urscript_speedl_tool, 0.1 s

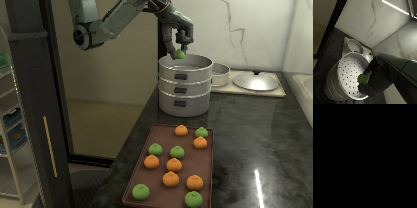R 79 288 1008, 15 98 -10, 69 -3 73, 17, tips 20 31 148, 20 82 150, 8 53 78, -14 51 69. Base. Camera 1336, 0 44 90, 100 0 0

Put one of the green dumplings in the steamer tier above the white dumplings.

speedl(in_tool([0.170, 0.125, 0.011, 0.04, 0.21, 0.01]), a=5)
rq_move(249)
set_thumb([0.000, 0.000, 0.000])
set_index([0.000, 0.000, 0.000])
set_middle([0.000, 0.000, 0.000])
set_ring([0.000, 0.000, 0.000])
set_base([0.000, 0.000, 0.00])
